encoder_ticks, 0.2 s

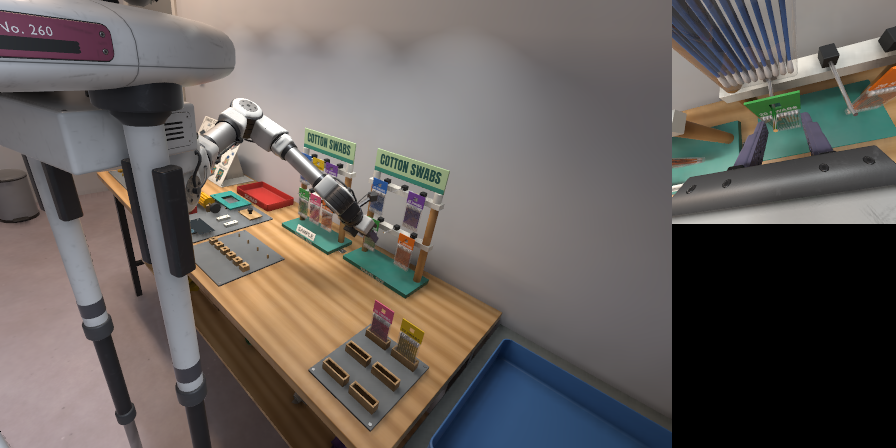R joints -21 106 113 120 138 60 79, 739 -274 901, 67 -23 -71, -33 -95 0, 47. Torso joints 660. Base. Camera -168 -572 1404, 81 37 -45, 46 -88 10
1804,3254,3338,3410,3621,2735,2943,47,660,0,0,2048

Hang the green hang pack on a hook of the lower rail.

1806,3248,3342,3402,3626,2732,2944,45,660,0,0,2048
